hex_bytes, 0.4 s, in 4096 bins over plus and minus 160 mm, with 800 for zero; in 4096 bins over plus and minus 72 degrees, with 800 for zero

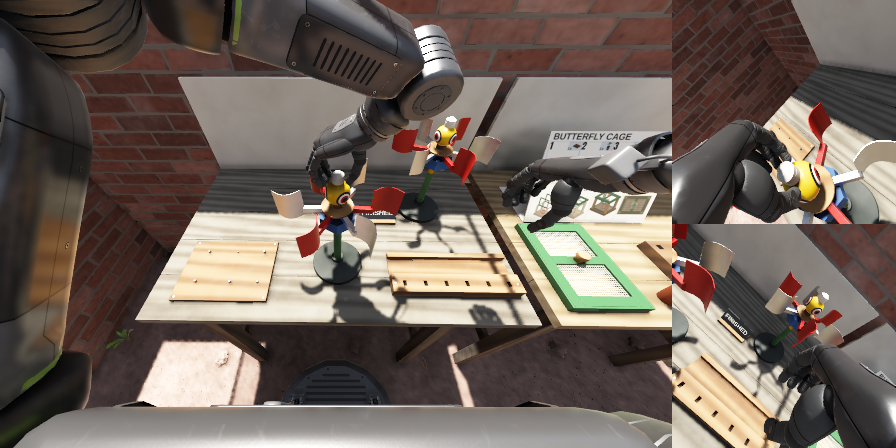R 334 296 274, 0 100 0, -16 1 99, 46, tips 15 16 124, 20 77 125, 4 77 125, -13 78 122, -28 80 109. L 5 279 357, -2 100 6, 94 3 -34, 30, tips 15 -24 124, 21 -69 125, 4 -69 126, -12 -70 122, -27 -72 109. Base. Head 0 50. Camera 616, 0 77 64, 100 0 0

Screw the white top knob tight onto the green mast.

80281080380080080086B8008008008008008008008008008008008008008008008117F28098287E2486AED800800800800800800800800800800800800800800800800800800800800
